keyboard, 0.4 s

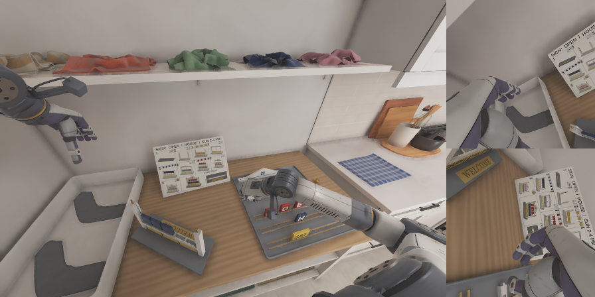R 119 554 408, 12 95 28, -92 0 39, 25, tips 15 27 124, 24 67 125, 6 66 125, -10 40 66, -22 39 59. L -386 234 342, 0 100 0, 37 0 -93, 96, tips 15 12 123, 21 -106 124, 4 -106 125, -13 -107 122, -28 -104 102. Base. Head -22 35. Camera 744, 0 57 82, 100 0 0

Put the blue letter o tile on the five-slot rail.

R> d103 r4 w23 e20
